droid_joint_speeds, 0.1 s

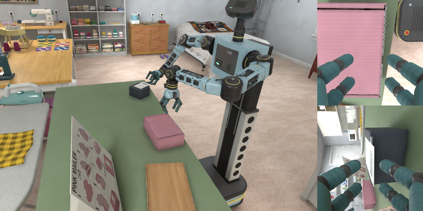R joints 16 85 -80 69 -132 -70 29, 399 -513 946, 85 50 -16, -14 -8 -99, 24, tips 19 -20 131, 19 21 131, -19 20 131, -19 -20 131. L joints 78 24 -82 87 78 -92 61, 495 63 1019, 0 0 -100, -100 3 0, 44, tips 19 30 131, 19 -30 132, -19 -30 131, -19 30 131. Torso joints 798. Base. Camera 1009 1033 1655, -36 -79 -49, -92 39 4

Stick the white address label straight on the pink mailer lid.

[0.11, -0.10, 0.06, 0.01, -0.08, 0.19, 0.02, 0.78, 0.000, 0.000, 0.000, 0.000, 0.000, 0.000, 0.000, 0.000, 0.000, 0.000, 0.000, 0.000, 0.00, 0.00, 0.00, 0.00, 0.00, 0.00, 0.00, 0.61, 0.000, 0.000, 0.000, 0.000, 0.000, 0.000, 0.000, 0.000, 0.000, 0.000, 0.000, 0.000, 0.000, 0.000, 0.000, 0.00]
